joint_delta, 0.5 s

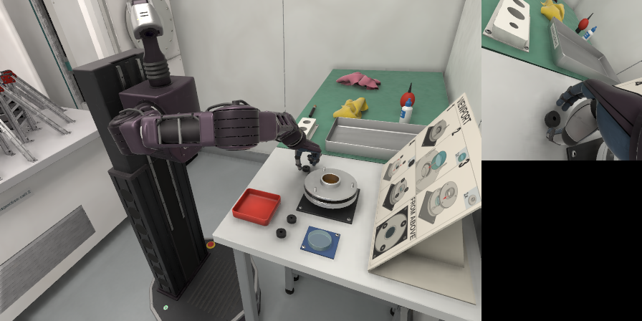R joints 102 3 -115 102 -119 41 -116, 432 171 888, 0 -1 -100, 59 81 0, 38, tips 12 14 104, 20 65 106, 6 64 105, -8 33 54, -18 32 49. Torso joints 614. Base. Camera 647 -600 1432, -43 72 -54, 88 46 -10

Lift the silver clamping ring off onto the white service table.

R606551530516633534478528t501486500i500514500m500514500r500500501l500500501 B500500500
